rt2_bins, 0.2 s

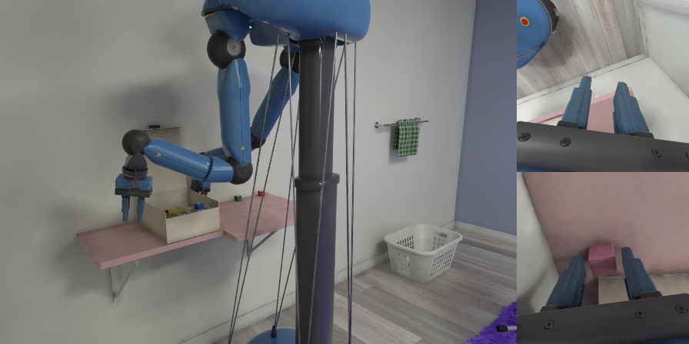R 571 -159 32, 3 19 -98, -98 18 0, 46. L 263 456 211, 19 0 -98, 75 64 15, 30. Base. Camera -609 1116 556, 53 -82 -21, -84 -54 -1

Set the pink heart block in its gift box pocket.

0 128 129 124 128 128 128 131 128 128 128 128 128 128 174 128 128 128
